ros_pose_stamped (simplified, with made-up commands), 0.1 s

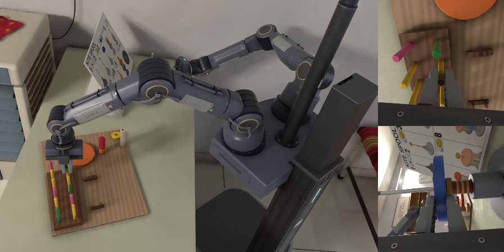R 577 110 110, 18 98 0, 1 0 -100, 14. L 338 688 93, 0 0 -100, -52 -85 0, 8. Base. Camera -441 1001 1100, 49 -54 -69, -64 -75 14
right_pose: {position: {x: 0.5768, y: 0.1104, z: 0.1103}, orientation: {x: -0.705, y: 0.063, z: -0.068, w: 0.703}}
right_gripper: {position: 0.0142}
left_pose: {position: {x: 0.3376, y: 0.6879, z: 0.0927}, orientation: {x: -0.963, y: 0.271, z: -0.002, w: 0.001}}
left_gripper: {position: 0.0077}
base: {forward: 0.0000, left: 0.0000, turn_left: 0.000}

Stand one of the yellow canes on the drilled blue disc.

right_pose: {position: {x: 0.5767, y: 0.1102, z: 0.1104}, orientation: {x: -0.704, y: 0.063, z: -0.068, w: 0.704}}
right_gripper: {position: 0.0002}
left_pose: {position: {x: 0.3409, y: 0.6831, z: 0.1250}, orientation: {x: -0.961, y: 0.277, z: -0.002, w: 0.000}}
left_gripper: {position: 0.0000}
